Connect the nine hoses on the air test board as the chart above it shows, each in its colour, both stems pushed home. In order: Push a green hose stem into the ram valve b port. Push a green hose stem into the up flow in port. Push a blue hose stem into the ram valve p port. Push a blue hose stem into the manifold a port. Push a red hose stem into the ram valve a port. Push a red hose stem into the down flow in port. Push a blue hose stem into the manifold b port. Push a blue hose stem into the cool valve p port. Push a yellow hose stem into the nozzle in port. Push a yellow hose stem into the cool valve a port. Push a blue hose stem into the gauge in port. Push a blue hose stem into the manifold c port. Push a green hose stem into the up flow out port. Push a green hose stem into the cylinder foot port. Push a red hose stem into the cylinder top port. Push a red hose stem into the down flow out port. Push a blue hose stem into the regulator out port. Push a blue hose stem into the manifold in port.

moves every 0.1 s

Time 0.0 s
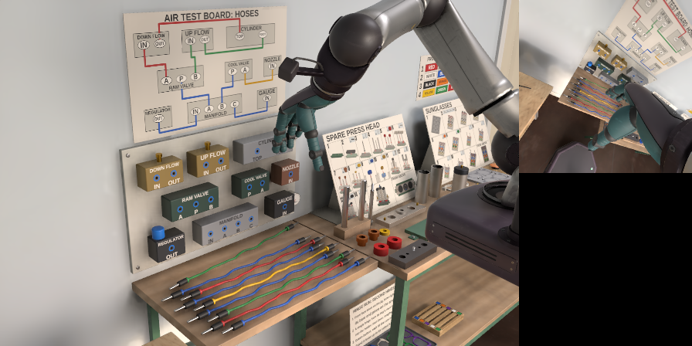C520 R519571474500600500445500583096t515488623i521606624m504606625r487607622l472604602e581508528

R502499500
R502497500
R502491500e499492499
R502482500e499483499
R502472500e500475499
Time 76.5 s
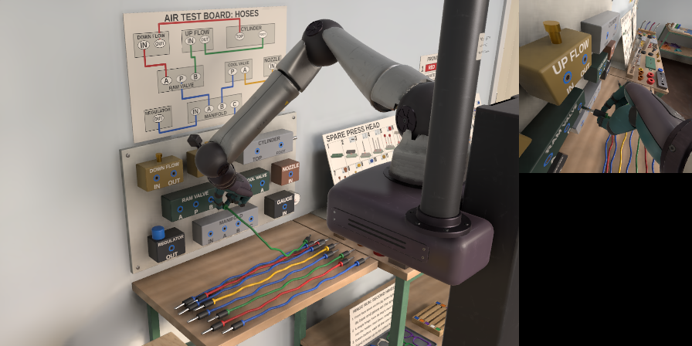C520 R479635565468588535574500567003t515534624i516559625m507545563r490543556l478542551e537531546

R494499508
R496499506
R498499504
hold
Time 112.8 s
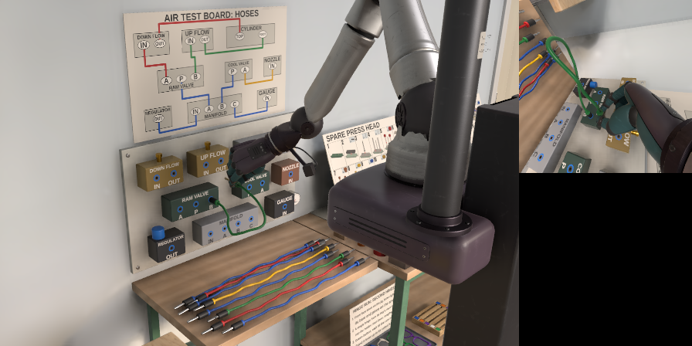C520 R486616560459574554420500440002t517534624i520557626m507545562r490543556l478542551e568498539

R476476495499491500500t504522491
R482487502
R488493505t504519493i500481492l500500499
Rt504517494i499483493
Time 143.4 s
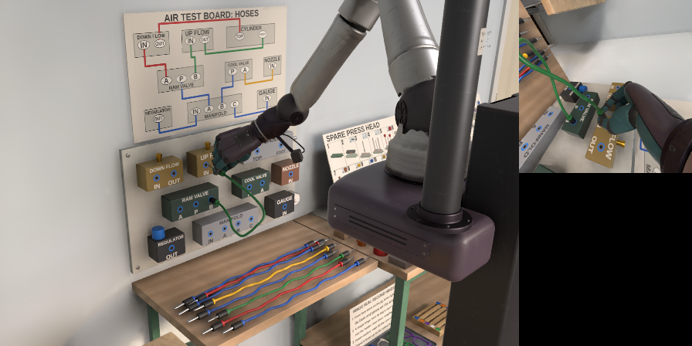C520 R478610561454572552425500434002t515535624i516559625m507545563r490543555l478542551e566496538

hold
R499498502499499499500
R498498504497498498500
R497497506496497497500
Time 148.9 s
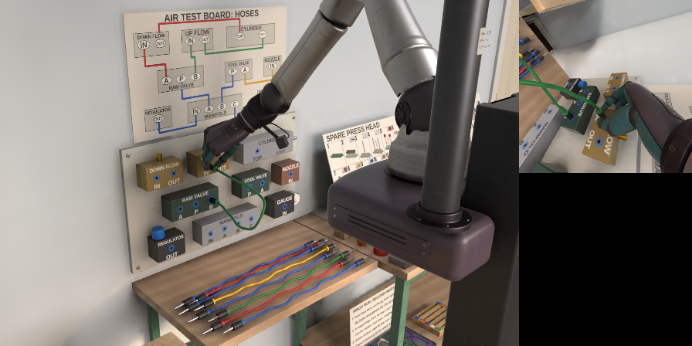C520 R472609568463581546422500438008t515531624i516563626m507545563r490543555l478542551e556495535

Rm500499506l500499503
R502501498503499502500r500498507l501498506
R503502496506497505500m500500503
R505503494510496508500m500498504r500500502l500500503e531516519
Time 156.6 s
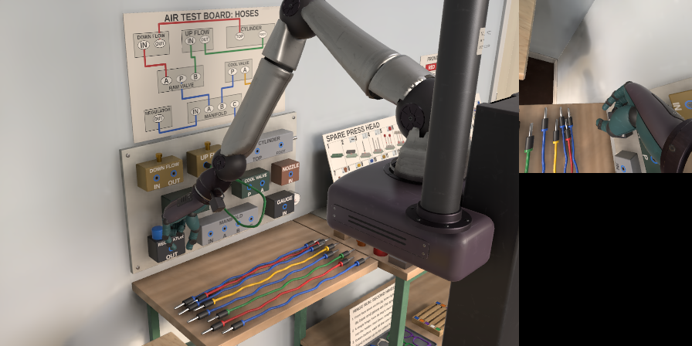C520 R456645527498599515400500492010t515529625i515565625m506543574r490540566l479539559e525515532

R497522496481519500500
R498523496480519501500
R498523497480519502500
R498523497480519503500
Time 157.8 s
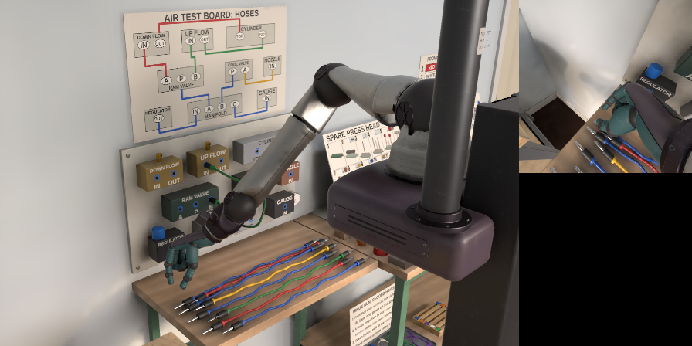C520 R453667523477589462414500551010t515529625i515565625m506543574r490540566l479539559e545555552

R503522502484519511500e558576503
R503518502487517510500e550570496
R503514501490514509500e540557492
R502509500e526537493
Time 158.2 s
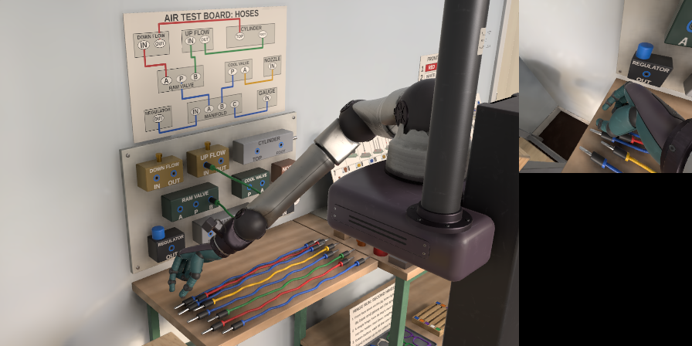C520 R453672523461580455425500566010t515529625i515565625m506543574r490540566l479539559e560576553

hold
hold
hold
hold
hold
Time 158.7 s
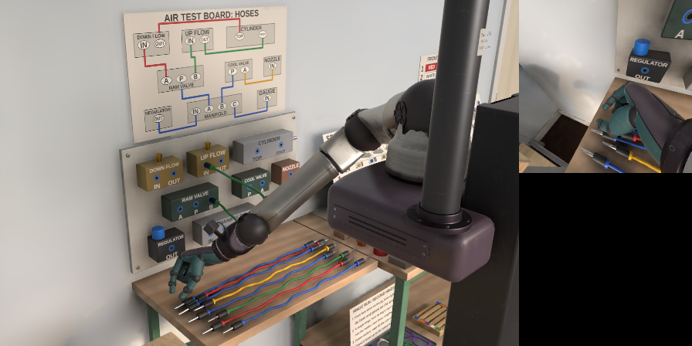C520 R453673523459579455426500568010t515529625i515565625m506543574r490540566l479539559e564581552

hold
R501499499499500500500e493493501
Re488486503
Re484483503
R501501500e483486502
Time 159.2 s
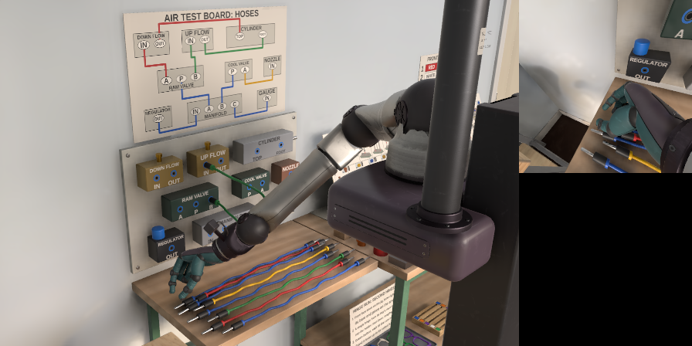C520 R453673523459579454426500568010t515529625i515565625m506543574r490540566l479539559e561579552

R501505500
R501511501
R500516500
R500518500
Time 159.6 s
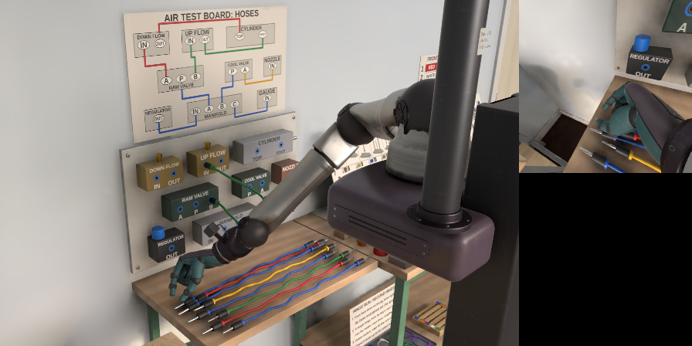C520 R453676524459579454426501568010t515529625i515565625m506543574r490540566l479539559e559578552

R499517501
R498514502500501500500
R495509506
R492504508
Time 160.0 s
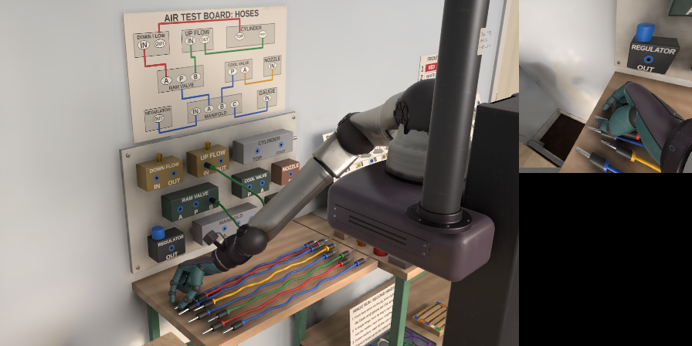C520 R453681524458579454427501568010t515529625i515565625m506543574r490540566l479539559e559583550

R489501511
R489498511
R493493508
R499487506
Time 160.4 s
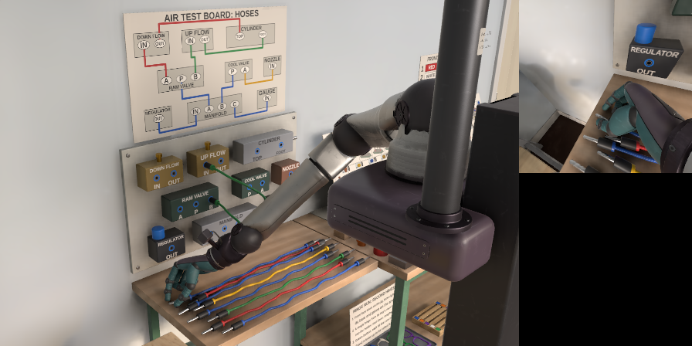C520 R449681527458579454427501568010t515529625i515565625m506543574r490540566l479539559e557583550

R508483509
R515482512
R519483513
R518486512
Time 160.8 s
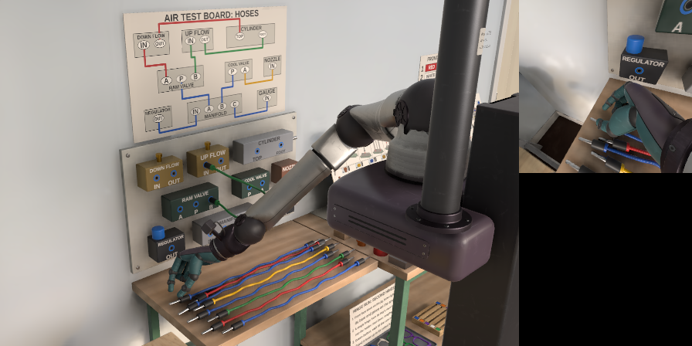C520 R452676531458579455427501568010t515529625i515565625m506543574r490540566l479539559e560578552

R513491508
hold
hold
R502499500
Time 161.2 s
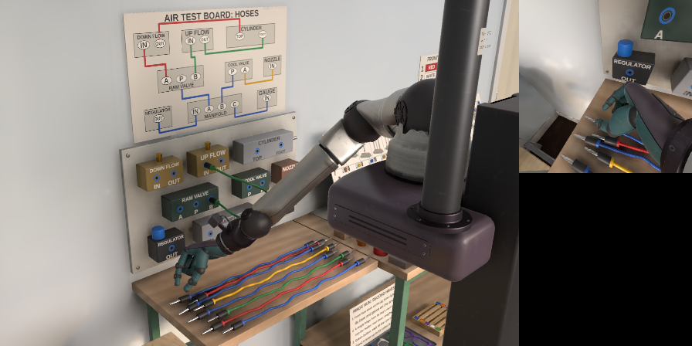C520 R455674533458579454427501568010t515529625i515565625m506543574r490540566l479539559e563577553

hold
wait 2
R503503498500504500500t500501500i500498500
R506506498500508500500t500506498i501496499
R508511496500510500500t500501500i500499500
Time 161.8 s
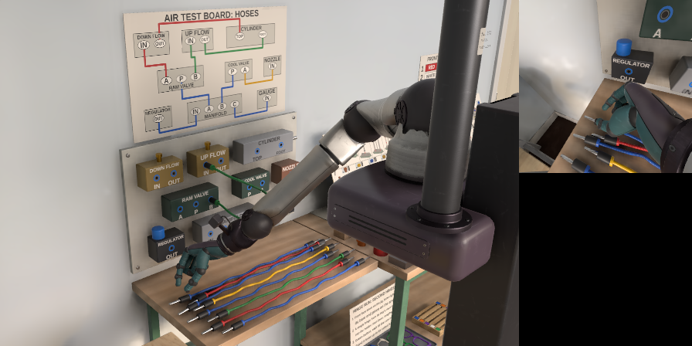C520 R456675533457579456429501570008t515531624i515563625m506543574r490540566l479539559e563577553

R508513497500511500500
R505513498
R503512499
R502510500
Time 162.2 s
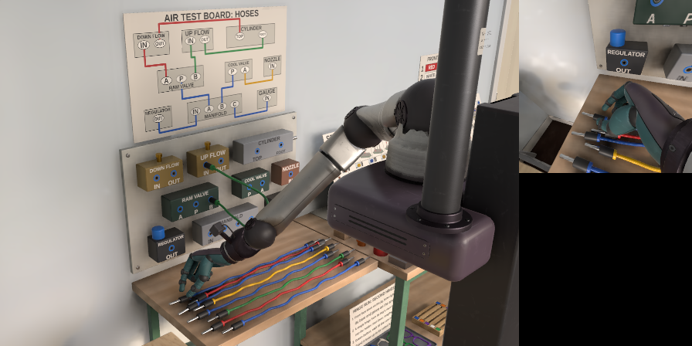C520 R457679532453579460436501576008t515530625i515563625m506543574r490540566l479539559e563580552

R501508499
R501506500
R501505499
R501504499e498503499
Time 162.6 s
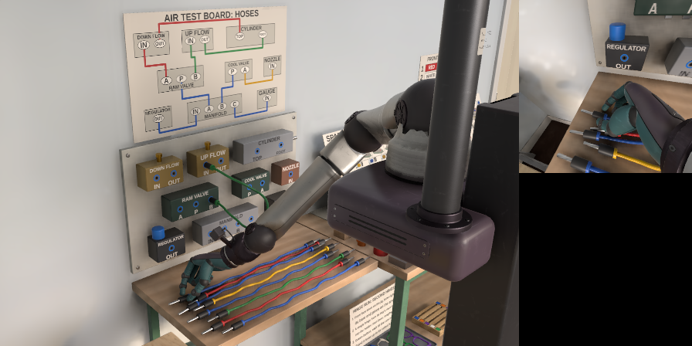C520 R457681532453579460436501577008t515530625i515564625m506543574r490540566l479539559e563582551

Re498501499
hold
hold
Rt499500499
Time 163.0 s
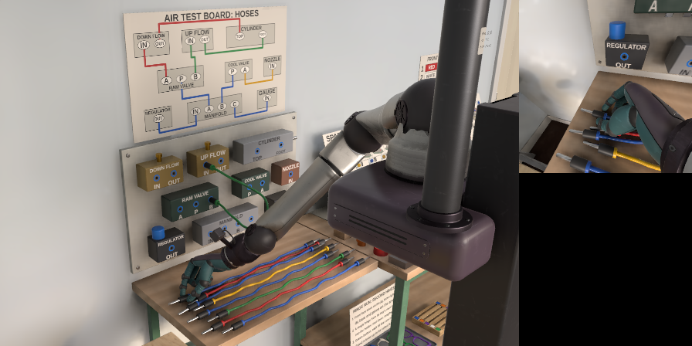C520 R457681532453579460436501577008t516530625i515563625m506543574r490540566l479539559e563582551

hold
Rt498500499
Rt498500500
Rt499502500i500498500
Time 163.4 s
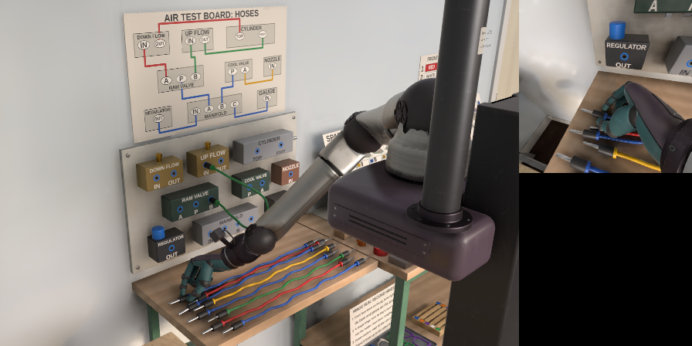C520 R457682532453579460436501577008t515530624i515563625m506543574r490540566l479539559e563582551

Rt500510497i501490497m500500498r500500498l500501499
Rt502518495i503482494m500500497r500500497l501500497
Rt501516495m500500497l501501497
Rt500506499i501495499m500500497r500500497
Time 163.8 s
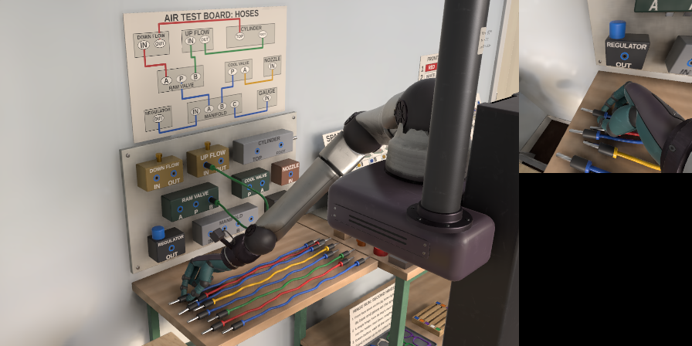C520 R457682532453579460436501577002t516534623i516559624m506544571r490540563l479539557e563583551

Rt499500500i499501500m500500497r500500497l501501498
Rt500502499i500498499m500500497l500500498
Rt500506498i501494498m500500497r500500497l500500498
Rt500508497i501491497m500500497l500500498
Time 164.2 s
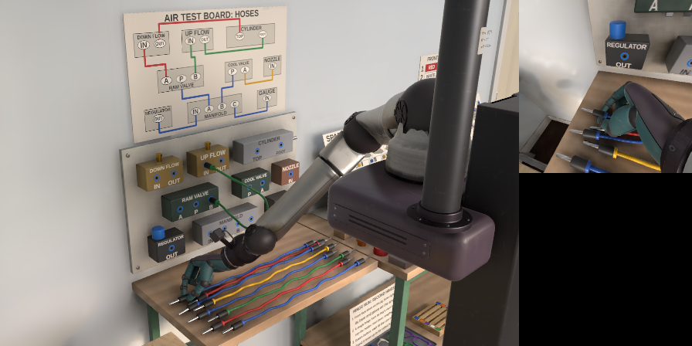C520 R457682532453579460436501577003t516534623i516560624m507544568r490540560l479540555e563583551

Rt500505499i501495499m500500497r500501497l500501498
Rm500500497l500501498
Rl500501498
Rt500506498i501494498m500501498r499501499
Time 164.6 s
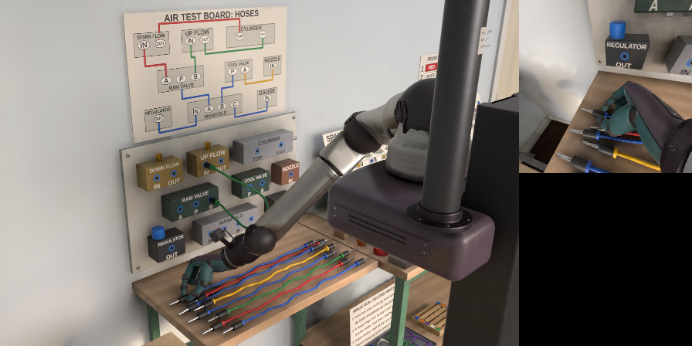C520 R457682532453579460436501577003t516534623i516559625m507544564r490541558l478541552e563582551

Rt500505499i500495499l500501499
Rt500506499r500501499
R501498499r500501499
R501495499t500507498i501493498
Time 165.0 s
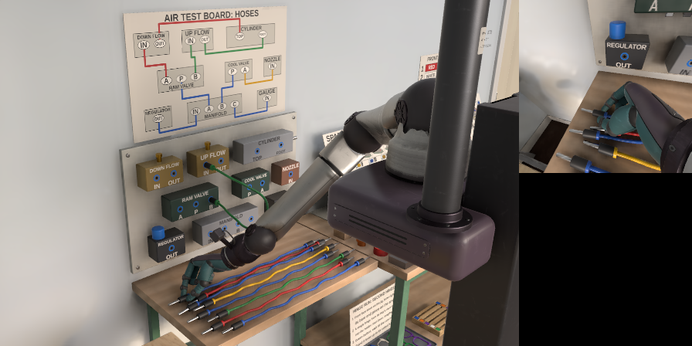C520 R457682532453579460436501577003t516534624i516560625m507545563r490542556l478542551e563582551

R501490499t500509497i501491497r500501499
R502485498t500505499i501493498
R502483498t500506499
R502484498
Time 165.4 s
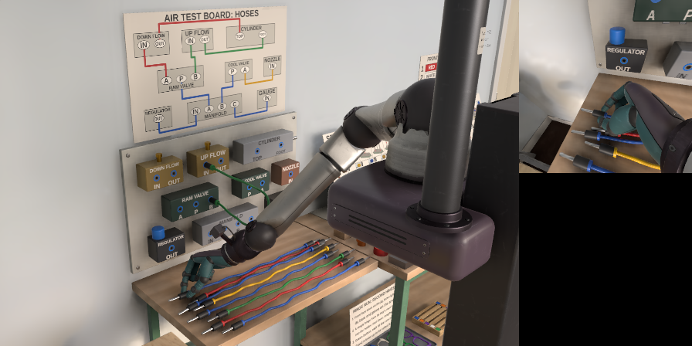C520 R458679532453579460436501577003t515534624i516559625m507545563r490543556l478542551e563579552

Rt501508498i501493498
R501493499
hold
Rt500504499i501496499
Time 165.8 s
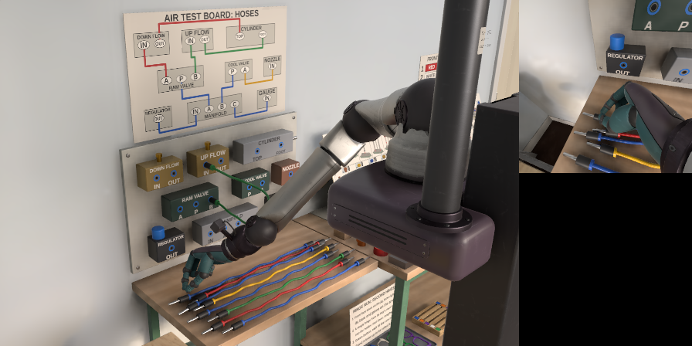C520 R458676532453579460436501577000t516540623i517553623m507545563r490543556l478542551e563576553

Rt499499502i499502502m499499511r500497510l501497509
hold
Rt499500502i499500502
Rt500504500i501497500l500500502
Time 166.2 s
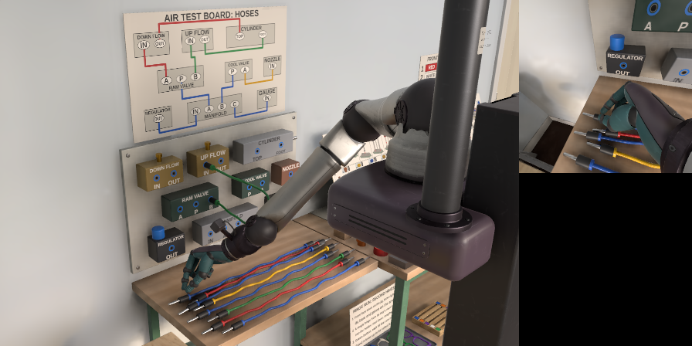C520 R458675532453579460436501577000t515539625i516556626m506543573r490540565l479539559e563576553

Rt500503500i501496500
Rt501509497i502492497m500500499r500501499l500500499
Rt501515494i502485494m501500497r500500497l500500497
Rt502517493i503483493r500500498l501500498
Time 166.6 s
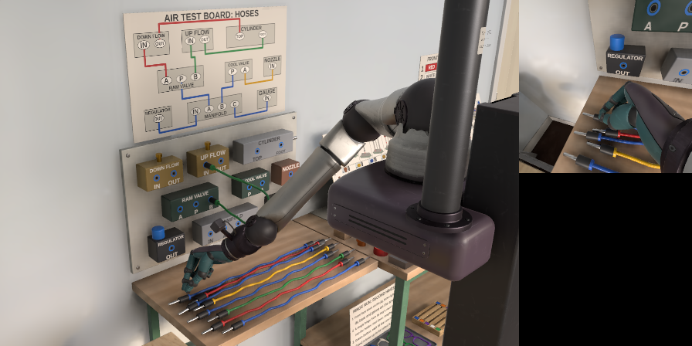C520 R458675532453579460436501577000t515543624i517552625m506544573r490540565l479539559e563576553

Rt501509496i501491496m500500499
Rt500495499i498503499m500500502r500500502l500500501
Rt500485501i492513501m500500503l500500502
Rt502486501i497512501
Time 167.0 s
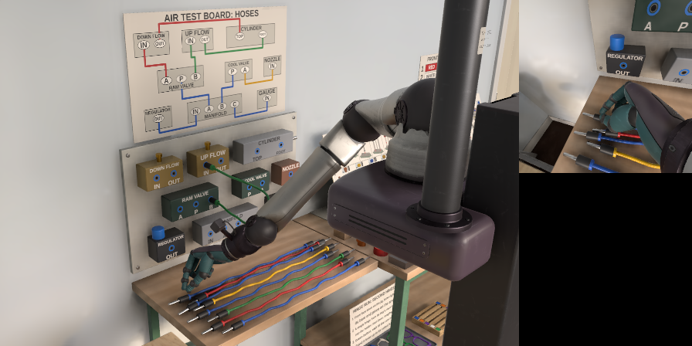C520 R458675532453579460436501577000t514539623i517555625m506544573r490540565l479539558e563576553

Ri498509501r500500501
hold
hold
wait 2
R500500500
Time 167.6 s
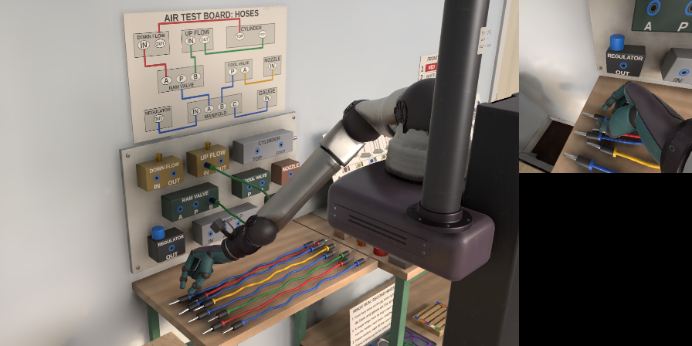C520 R458675532453579460436501577009t515529624i515564626m507544574r490540566l479539559e563576553

R499503500
R498507500501500500500t500501500
R498511500
R498512500
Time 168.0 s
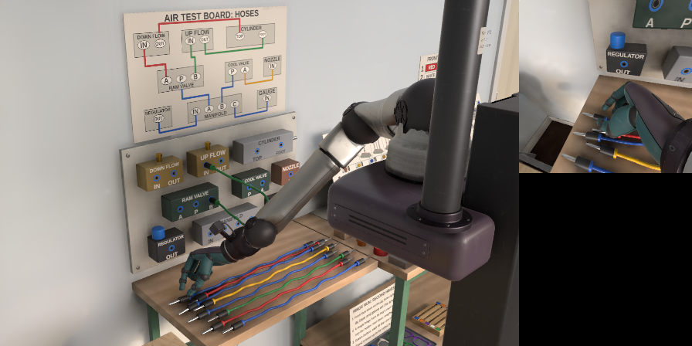C520 R457677532453579460436501577009t515530624i515564626m507544574r490540566l479539559e562578553

R499511500
R500508500500500501500
R501507499
R501506500
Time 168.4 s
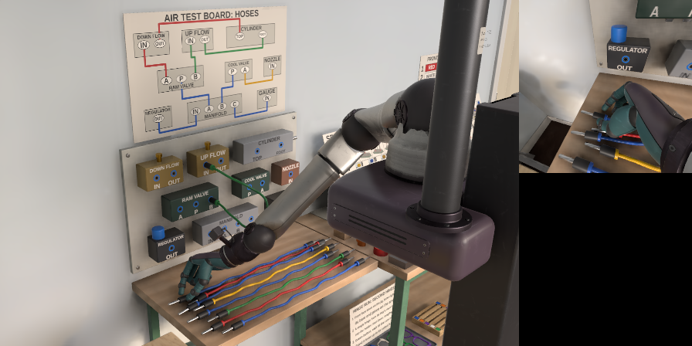C520 R457680532453579460436500577009t515530624i515564626m507544574r490540566l479539559e562581551

hold
hold
hold
Ri500498500
Rt500504500i501493499
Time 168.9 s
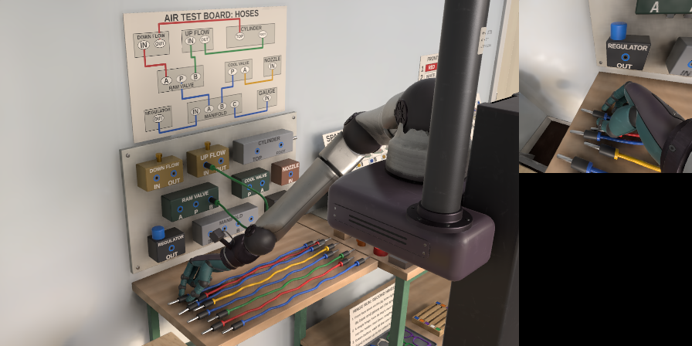C520 R457681532452579460436500577009t515530624i515564626m507544574r490540566l479539559e563583551

hold
Ri501494499
Rt500501500i500499500
Rt500508498i501492498m500500498r500501499l500500499
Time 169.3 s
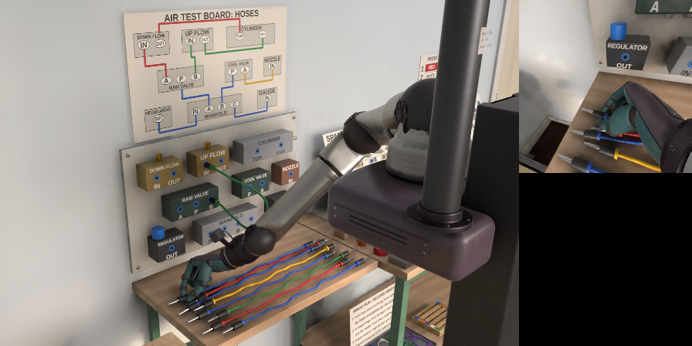C520 R457681532453579460436500577005t516532625i516559626m507544574r490540566l479539559e563583551

Rt501515495i502486494m500500497r500500497l500500497
Rt501518494i503483493m500500497
Rt500515495i502487495m500500497r500500497
Rt500510497i501491497m500500497r500500497l501501497
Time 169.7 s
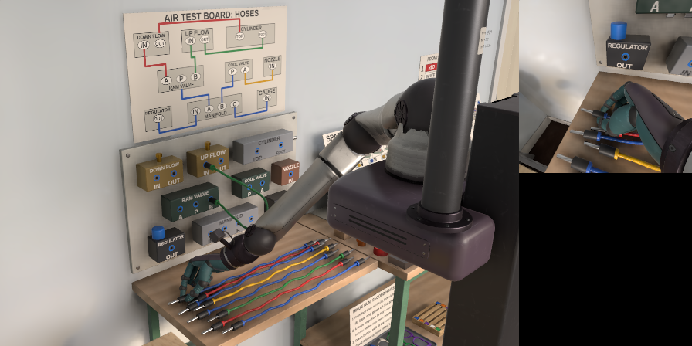C520 R457682532453579460436500577002t516533624i517557625m507544571r490540563l479539557e563583551

Rt499508498i500493498m500500497r500500497
Rt500508498m500500497r500500497
Rm500500497r500500497l500500498
Rt500510497i502490497m500500497l500500498
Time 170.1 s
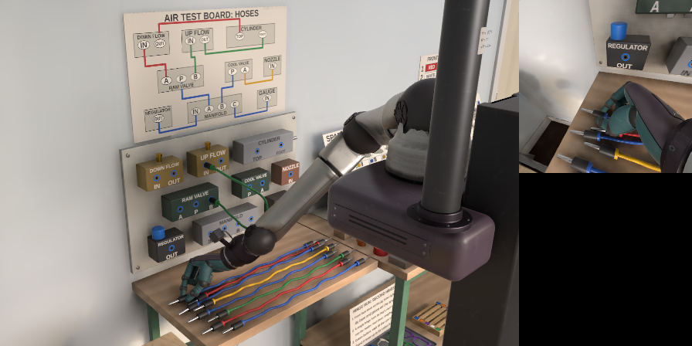C520 R457681532453579460436500577003t516533624i516558625m507544567r491540559l479540554e563583551

Rt500512496i502488496m500500497r500501498
Rt500514495i502486495m500500497l500501499
R501498499t500513496i501488496l500501499
R501495499t500508498i501493498m500501498r499501499
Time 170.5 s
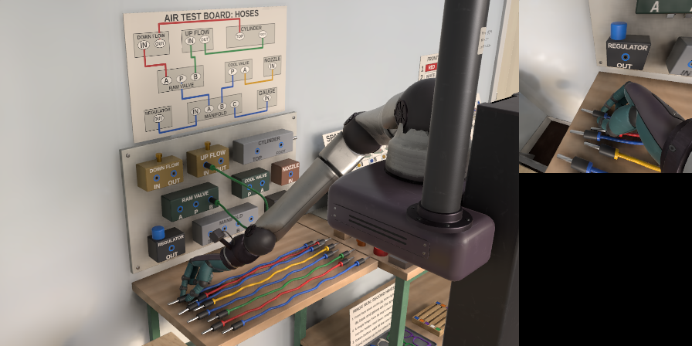C520 R457681532453579460436500577003t516533624i516557625m507544564r491541557l479541552e563583551

R502490499l500501499
R502485498r499501499
R502483498r500502499
R502484498
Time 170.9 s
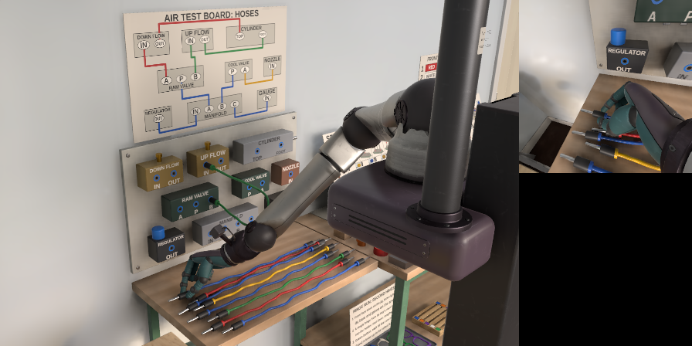C520 R457678532453579460436500577004t515533624i516558626m507545563r490542556l478542551e563579552

R501488498
R501493499
hold
hold
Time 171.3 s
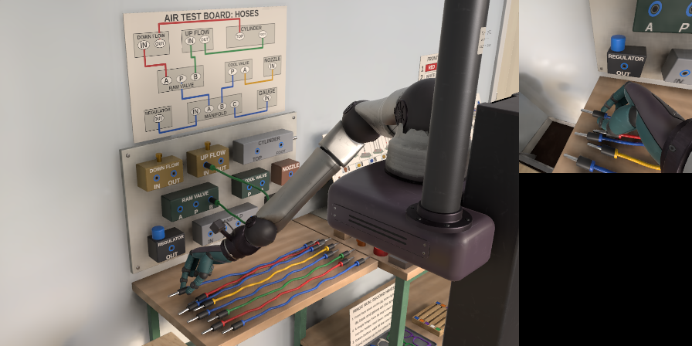C520 R457675532453579460436500577004t515533624i516558626m507545563r490543556l478542551e562577553

hold
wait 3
R501499500
hold
hold
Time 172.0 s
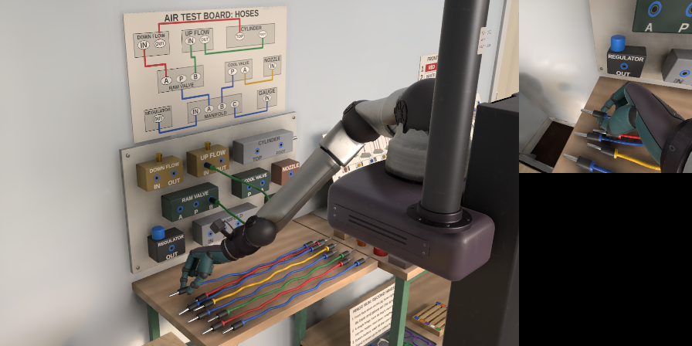C520 R457675532453579460436500577004t515533624i516558626m507545563r490543556l478542551e563577553

Rt502510497i502491497
Rt502511497i502489496e487489501
Rt502512497i502488496e474480501
Re464469501
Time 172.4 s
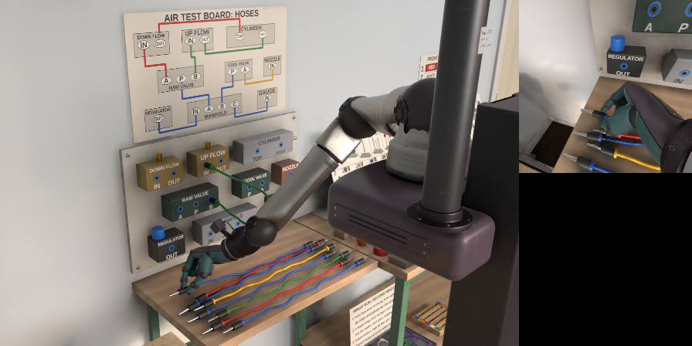C520 R457675532453579460436500577003t516533624i516557625m507545563r490543556l478542551e560574553

Re457466498
Re452465494
Re450465490
Re447466485
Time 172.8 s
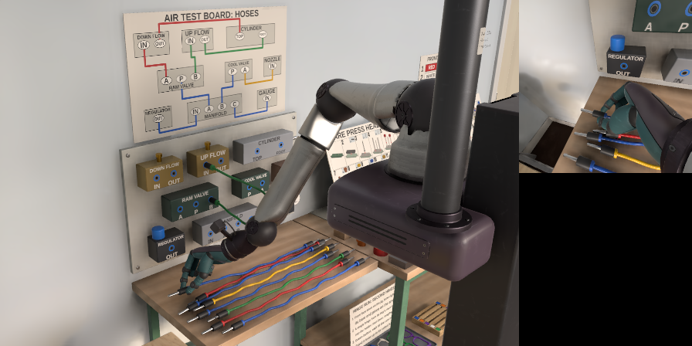C520 R457675532453579460436500577003t516533624i516557626m507545563r490543556l478542551e547564552

Re445469480
Re444471475
Re442475469
Re443478465
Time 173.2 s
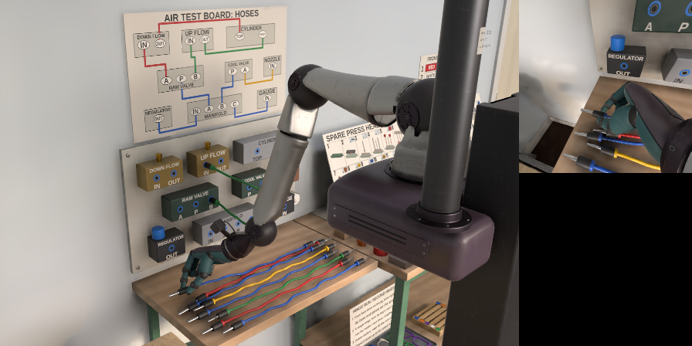C520 R458675532453578460436500577003t516533624i516557626m507545563r490543556l478542551e530555545

Re444482460
Re445488455
Re447492451
Re449495446
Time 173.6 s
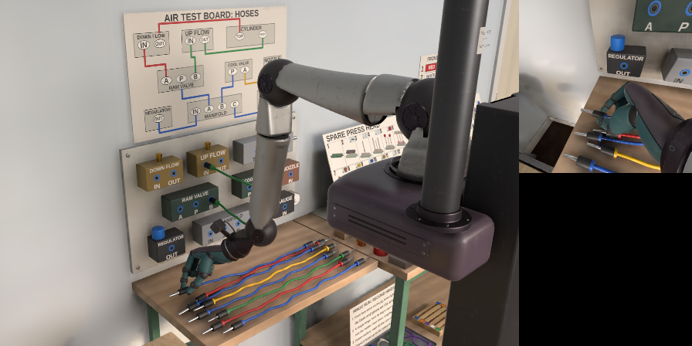C520 R458676532453579460436500577003t516533624i516557626m507545563r490543556l478542551e513550533

Rt502514496i502487496e453501444
R500497499t502512496i502489496e459504445
R499494496500500501500e471502458
R498487491499500502500
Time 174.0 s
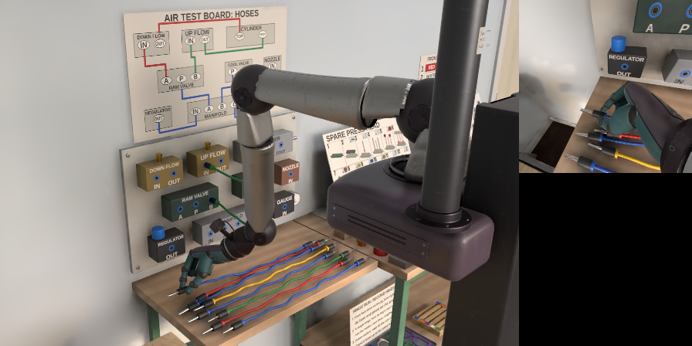C520 R457675531453578460436500577003t516534624i517558626m507545563r490543556l478542551e501550516

R496476484496499505500
R494464477494499507500
R493453473492498510500e502468499
R494445472491498511500e504461499
